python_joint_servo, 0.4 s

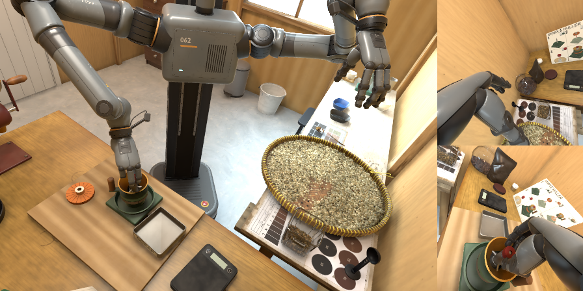R joints 102 92 -127 127 -135 29 -111, 449 -242 890, 1 0 -100, 98 22 1, 22, tips 16 28 123, 25 66 124, 6 67 125, -14 43 56. L joints 55 86 -12 117 86 -96 43, 524 305 1281, 0 0 -100, -100 0 0, 96, tips 17 13 122, 29 -106 123, 6 -107 125, -18 -107 121. Torso joints 669. Base. Camera 1018 -179 1557, -71 25 -66, 19 97 16
right.servo_j([1.775, 1.610, -2.222, 2.211, -2.364, 0.513, -1.938])
right.gripper.move(0.022)
right.move_thumb(0.016, 0.028, 0.123)
right.move_index(0.025, 0.066, 0.124)
right.move_middle(0.006, 0.067, 0.125)
right.move_ring(-0.014, 0.043, 0.056)
left.servo_j([0.954, 1.506, -0.216, 2.047, 1.501, -1.678, 0.754])
left.gripper.move(0.096)
left.move_thumb(0.017, 0.013, 0.122)
left.move_index(0.029, -0.106, 0.123)
left.move_middle(0.006, -0.107, 0.125)
left.move_ring(-0.018, -0.107, 0.121)
torso.move(0.669)
base.move(0.000, 0.000, 0.000)

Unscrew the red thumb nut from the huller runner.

right.servo_j([1.707, 1.572, -2.118, 2.252, -2.430, 0.714, -1.671])
right.gripper.move(0.035)
right.move_thumb(0.017, 0.021, 0.123)
right.move_index(0.026, 0.074, 0.125)
right.move_middle(0.006, 0.073, 0.124)
right.move_ring(-0.014, 0.042, 0.061)
left.servo_j([0.952, 1.507, -0.215, 2.045, 1.501, -1.677, 0.752])
